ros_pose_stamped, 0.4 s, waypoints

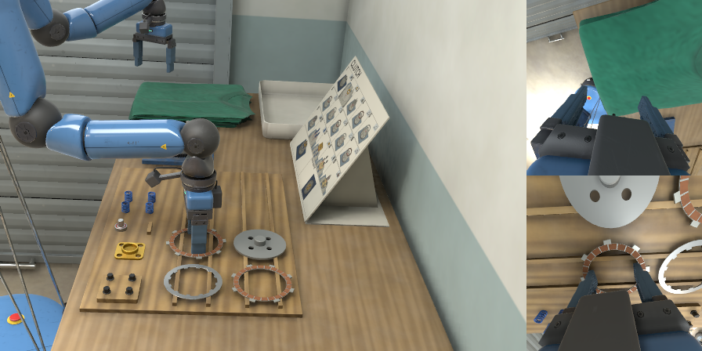R 429 -420 27, 0 0 -100, -22 -97 0, 67. L 553 352 137, 0 0 -100, 72 -70 0, 94. Base. Camera 43 -1519 777, 38 80 -46, 91 -40 7
right_pose: {position: {x: 0.4290, y: -0.4195, z: 0.0274}, orientation: {x: -0.994, y: 0.113, z: 0.002, w: 0.000}}
right_gripper: {position: 0.0672}
left_pose: {position: {x: 0.5534, y: 0.3520, z: 0.1369}, orientation: {x: -0.921, y: -0.390, z: 0.001, w: 0.002}}
left_gripper: {position: 0.0940}
base: {forward: 0.0000, left: 0.0000, turn_left: 0.000}

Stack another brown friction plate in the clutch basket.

right_pose: {position: {x: 0.4292, y: -0.4180, z: 0.0375}, orientation: {x: -0.994, y: 0.113, z: 0.002, w: 0.000}}
right_gripper: {position: 0.0705}
left_pose: {position: {x: 0.5533, y: 0.3520, z: 0.1369}, orientation: {x: -0.921, y: -0.390, z: 0.001, w: 0.002}}
base: {forward: 0.0000, left: -0.0001, turn_left: 0.000}
